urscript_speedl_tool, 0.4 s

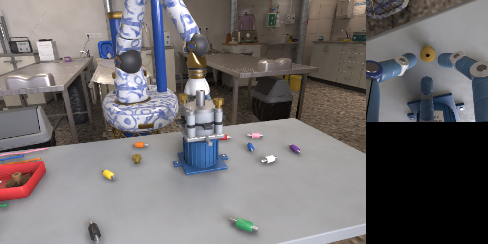R 41 294 792, -1 100 0, 80 1 -60, 33, tips 0 -24 147, 21 13 146, -21 12 146. Base. Camera 1160, -1 36 93, 100 3 0

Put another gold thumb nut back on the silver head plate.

speedl(in_tool([0.001, 0.001, 0.084, -0.02, 0.00, 0.00]), a=5)
rq_move(211)
set_thumb([0.000, 0.015, -0.002])
set_index([-0.009, -0.006, 0.000])
set_middle([0.010, -0.005, 0.000])
set_base([0.000, 0.000, 0.000])
